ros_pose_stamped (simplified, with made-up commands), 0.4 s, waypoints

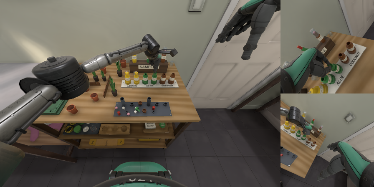R 424 -275 349, 0 -1 -100, 100 0 0, 96, tips 15 -12 123, 21 106 124, 4 106 125, -13 107 122, -28 104 102. L 642 -97 111, 0 0 -100, -92 38 0, 0, tips 15 -38 123, 17 -54 124, 6 -44 71, -10 -40 63, -21 -39 56. Base. Head 0 42. Camera 132 0 464, 66 0 -75, 0 -100 0
right_pose: {position: {x: 0.4245, y: -0.2749, z: 0.3494}, orientation: {x: 0.707, y: 0.707, z: -0.004, w: 0.002}}
right_gripper: {position: 0.0960}
right_thumb: {thumb_x: 0.0149, thumb_y: -0.0120, thumb_z: 0.1231}
right_index: {index_x: 0.0211, index_y: 0.1056, index_z: 0.1242}
right_middle: {middle_x: 0.0039, middle_y: 0.1063, middle_z: 0.1253}
right_ring: {ring_x: -0.0125, ring_y: 0.1067, ring_z: 0.1216}
right_little: {little_x: -0.0281, little_y: 0.1044, little_z: 0.1022}
left_pose: {position: {x: 0.6418, y: -0.0975, z: 0.1110}, orientation: {x: -0.556, y: 0.831, z: 0.000, w: 0.002}}
left_gripper: {position: 0.0000}
left_thumb: {thumb_x: 0.0153, thumb_y: -0.0376, thumb_z: 0.1230}
left_index: {index_x: 0.0167, index_y: -0.0545, index_z: 0.1242}
left_middle: {middle_x: 0.0063, middle_y: -0.0438, middle_z: 0.0709}
left_ring: {ring_x: -0.0097, ring_y: -0.0404, ring_z: 0.0627}
left_little: {little_x: -0.0208, little_y: -0.0390, little_z: 0.0563}
base: {forward: 0.0000, left: 0.0000, turn_left: 0.000}
head: {pan: 0.000, tilt: 0.733}

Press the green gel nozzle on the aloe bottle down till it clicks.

right_pose: {position: {x: 0.4251, y: -0.2749, z: 0.3491}, orientation: {x: 0.707, y: 0.707, z: -0.004, w: 0.002}}
left_pose: {position: {x: 0.6410, y: -0.0967, z: 0.0867}, orientation: {x: -0.556, y: 0.831, z: 0.001, w: 0.001}}
left_thumb: {thumb_x: 0.0159, thumb_y: -0.0441, thumb_z: 0.1207}
left_index: {index_x: 0.0175, index_y: -0.0488, index_z: 0.1219}
left_middle: {middle_x: 0.0064, middle_y: -0.0439, middle_z: 0.0664}
left_ring: {ring_x: -0.0097, ring_y: -0.0404, ring_z: 0.0581}
left_little: {little_x: -0.0208, little_y: -0.0395, little_z: 0.0529}
base: {forward: -0.0001, left: 0.0000, turn_left: 0.000}
